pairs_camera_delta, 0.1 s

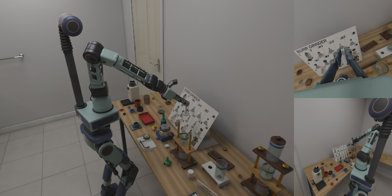R 246 29 1269, 79 44 43, 21 47 -86, 15. Base. Camera 1737, -5 -88 -47

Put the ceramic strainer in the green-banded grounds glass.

position x=+1 y=+17 z=-52 rotation rx=+0.0 ry=+3.4 rz=+1.6 grip=-7
